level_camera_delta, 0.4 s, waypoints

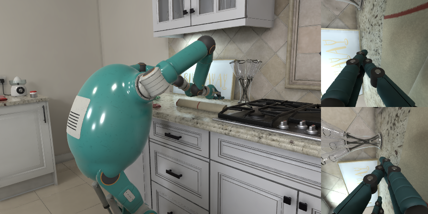R 368 239 1615, 72 23 65, -17 97 -16, 0, tips 0 21 143, 12 20 157, -12 19 157. L 255 270 1730, 65 53 55, -41 85 -33, 0, tips 0 -25 141, 12 -25 157, -12 -24 158. Base. Camera 1242, -1 19 98, 100 3 0

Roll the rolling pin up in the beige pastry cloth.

R458497462500501500500t500514491i500494499m500494499 L457500463500500500500t500486490i500509499m500510499 B500500500
